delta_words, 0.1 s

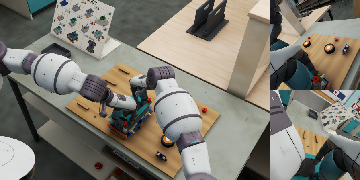R 14 1003 895, 0 100 -1, -52 1 86, 13, tips 21 34 153, 23 81 155, 8 54 93. L -45 1016 784, -3 100 -2, -92 -3 -40, 12, tips 21 -35 153, 23 -81 155, 9 -55 93. Base. Camera 1905, 0 72 69, 100 0 0

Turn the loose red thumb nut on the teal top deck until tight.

R right 1 down 13 tipaway 0 close 1t500500500i500500500m500500500 L right 0 open 1t500500500i500500500m500500500 B500500500
